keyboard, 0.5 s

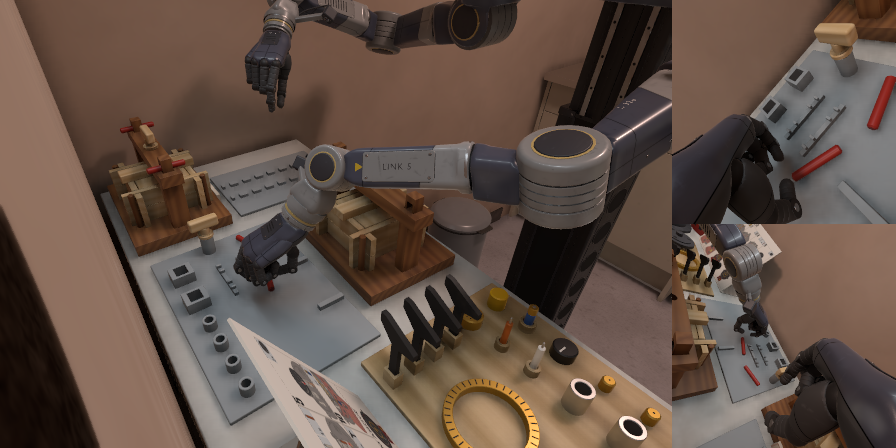R -122 309 835, -5 98 -20, -21 -21 -96, 21, tips 15 22 124, 15 72 125, 6 43 74, -10 40 66, -22 39 60. L -117 512 534, 0 100 0, 96 0 29, 12, tips 17 -27 106, 18 -65 107, 6 -43 73, -10 -40 65, -21 -39 59. Base. Camera 549, 0 59 81, 100 0 0

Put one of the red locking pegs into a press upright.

R> x1 L> a2 f26 q1 thumb 0 1 1 index 0 -2 1 ring 0 1 1
